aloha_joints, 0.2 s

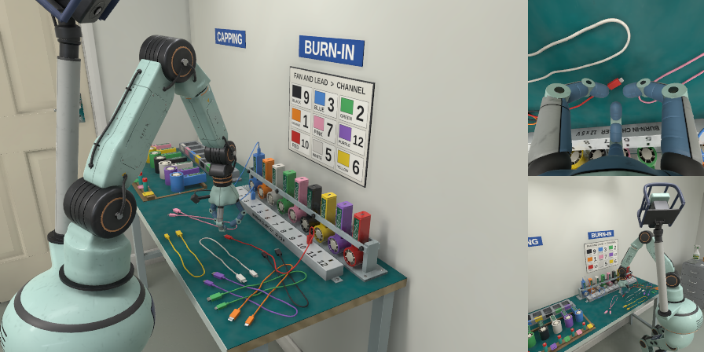R joints -26 20 123 -14 28 -12, 340 167 39, 2 -3 -100, 65 76 -1, 23, tips 0 -20 133, 17 10 133, -17 10 133. Torso joints 208. Base. Camera -131 -939 683, 45 81 -37, 87 -49 -1
[-0.449, 0.355, 2.144, -0.243, 0.491, -0.206, 0.16, 0.000, -0.020, 0.133, 0.017, 0.010, 0.133, -0.017, 0.010, 0.133, 0.208, 0.000, 0.000, 0.000]

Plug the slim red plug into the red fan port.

[-0.449, 0.350, 2.143, -0.240, 0.498, -0.208, 0.16, 0.000, -0.019, 0.133, 0.017, 0.010, 0.133, -0.017, 0.010, 0.133, 0.208, 0.000, 0.000, 0.000]
